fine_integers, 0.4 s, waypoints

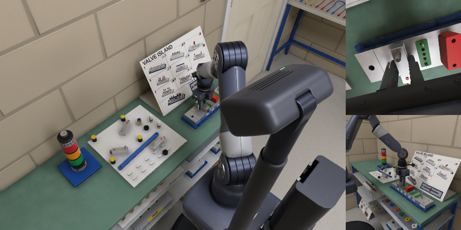R 436 -269 862, 0 -1 -100, 2 -100 1, 21. Base. Camera -132 506 1904, 46 -46 -76, -71 -71 0
43648,-26919,86173,31325,335,-54,2136,0,0,0

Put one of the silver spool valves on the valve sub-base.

43633,-26879,86119,31344,325,-57,3663,4,-3,-2
